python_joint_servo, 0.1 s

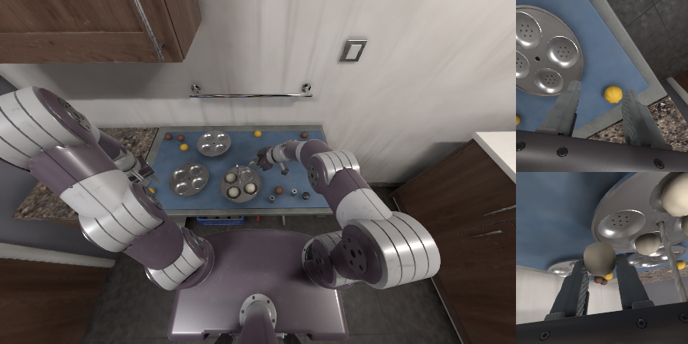R joints -11 -2 92 47 69 38 -114, 476 23 992, 26 64 -72, -93 36 -1, 34. L joints 41 24 2 121 0 29 0, 332 428 1048, 7 5 -100, -67 74 0, 50. Torso joints 781. Base. Head 0 57. Camera 11 2 1643, 54 0 -84, 0 -100 0
right.servo_j([-0.190, -0.034, 1.605, 0.818, 1.208, 0.669, -1.982])
right.gripper.move(0.034)
left.servo_j([0.722, 0.417, 0.026, 2.113, 0.006, 0.499, 0.008])
left.gripper.move(0.050)
torso.move(0.781)
base.move(0.000, 0.000, 0.000)
head.move(0.002, 1.002)

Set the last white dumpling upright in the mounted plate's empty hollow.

right.servo_j([-0.208, -0.087, 1.597, 0.935, 1.291, 0.690, -2.110])
right.gripper.move(0.033)
left.servo_j([0.722, 0.411, 0.039, 2.106, 0.007, 0.499, 0.008])
head.move(0.005, 1.002)
